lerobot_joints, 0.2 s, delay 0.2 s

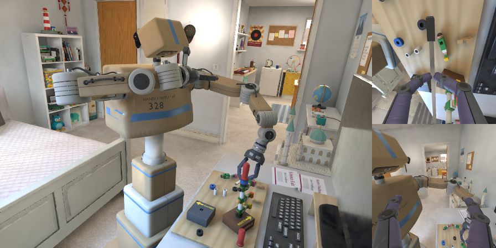R joints 105 45 -92 96 6 64 -158, 334 -61 1355, -42 90 -7, 90 41 -10, 126, tips 0 -74 146, 0 74 147. L joints 85 25 -111 64 -57 27 -30, 445 191 873, -13 -38 -92, 95 23 -23, 1, tips 0 7 145, 0 -11 146. Torso joints 558. Base. Camera 939 -695 1464, -67 66 -33, 69 72 5
{"right_j1.pos": 104.9, "right_j2.pos": 44.6, "right_j3.pos": -91.6, "right_j4.pos": 95.8, "right_j5.pos": 5.8, "right_j6.pos": 63.9, "right_j7.pos": -158.2, "right_grip.pos": 100, "right_thumb_x.pos": 0.0, "right_thumb_y.pos": -74.4, "right_thumb_z.pos": 146.1, "right_index_x.pos": 0.0, "right_index_y.pos": 73.6, "right_index_z.pos": 146.7, "left_j1.pos": 84.8, "left_j2.pos": 24.5, "left_j3.pos": -110.6, "left_j4.pos": 63.5, "left_j5.pos": -56.9, "left_j6.pos": 26.7, "left_j7.pos": -30.2, "left_grip.pos": 1, "left_thumb_x.pos": 0.0, "left_thumb_y.pos": 6.7, "left_thumb_z.pos": 144.8, "left_index_x.pos": 0.0, "left_index_y.pos": -10.9, "left_index_z.pos": 145.7, "t1.pos": 558.3, "forward.pos": 0.0, "left.pos": 0.0, "turn_left.pos": 0.0}

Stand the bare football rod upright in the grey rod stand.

{"right_j1.pos": 104.9, "right_j2.pos": 44.6, "right_j3.pos": -91.6, "right_j4.pos": 95.9, "right_j5.pos": 5.8, "right_j6.pos": 63.9, "right_j7.pos": -158.2, "right_grip.pos": 100, "right_thumb_x.pos": 0.0, "right_thumb_y.pos": -74.4, "right_thumb_z.pos": 146.1, "right_index_x.pos": 0.0, "right_index_y.pos": 73.6, "right_index_z.pos": 146.8, "left_j1.pos": 73.2, "left_j2.pos": 31.4, "left_j3.pos": -95.5, "left_j4.pos": 70.9, "left_j5.pos": -45.0, "left_j6.pos": 33.0, "left_j7.pos": -29.5, "left_grip.pos": 0, "left_thumb_x.pos": 0.0, "left_thumb_y.pos": -20.4, "left_thumb_z.pos": 127.8, "left_index_x.pos": 0.0, "left_index_y.pos": 29.7, "left_index_z.pos": 117.3, "t1.pos": 558.3, "forward.pos": 0.1, "left.pos": 0.3, "turn_left.pos": 0.0}
